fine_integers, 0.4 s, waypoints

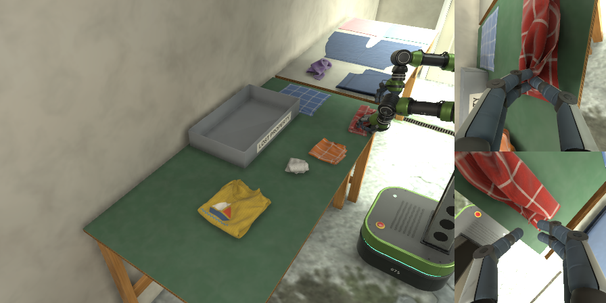R 346 -54 71, 35 -3 -94, 74 -61 29, 22, tips 0 -20 146, 12 19 147, -12 19 147. L 371 128 31, 70 -36 -62, -67 -3 -74, 0, tips 0 8 146, 12 -5 147, -12 -4 147. Base. Camera 31 1598 1004, 48 -61 -62, -80 -59 -4
34606,-5379,7106,26268,12868,4567,2200,0,-1997,14583,1151,1928,14652,-1152,1898,14658,37086,12751,3100,-16939,19296,-11616,0,0,767,14584,1151,-459,14707,-1152,-385,14694,0,0,0

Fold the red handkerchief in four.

34891,-5590,7256,23305,16536,4799,2178,0,-1912,14531,1152,2023,14648,-1151,1941,14663,37177,12756,3133,-16936,19297,-11614,0,0,-687,13881,1151,757,14163,-1151,769,14160,-6,77,2
